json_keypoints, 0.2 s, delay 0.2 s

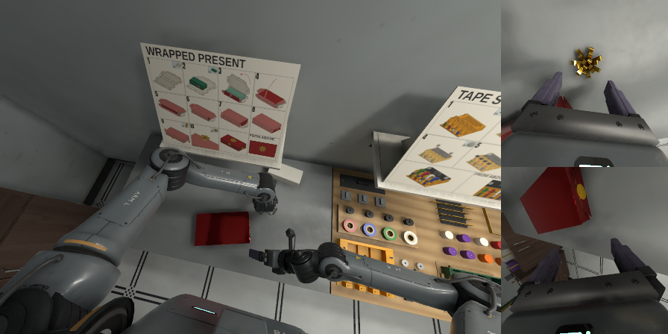R 173 -47 134, -4 54 -84, 14 -83 -54, 94. L 372 -18 68, 14 -5 -99, -38 -93 0, 80. Base. Camera 216 13 890, 37 9 -92, 24 -97 0
{"right": {"points": [177.4, -111.8, 235.3, 164.9, 0.2, 164.9, 180.7, -94.6, 103.6]}, "left": {"points": [354.9, -11.8, 186.7, 352.9, -64.4, 67.9, 390.7, 27.8, 68.2]}, "base": [0.0, 0.0, 0.000]}

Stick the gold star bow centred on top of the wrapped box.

{"right": {"points": [177.3, -111.6, 235.2, 164.8, 0.3, 164.8, 180.6, -94.5, 103.5]}, "left": {"points": [359.4, -13.4, 179.9, 356.8, -66.8, 61.4, 397.7, 24.0, 61.5]}, "base": [-0.2, 0.0, 0.000]}
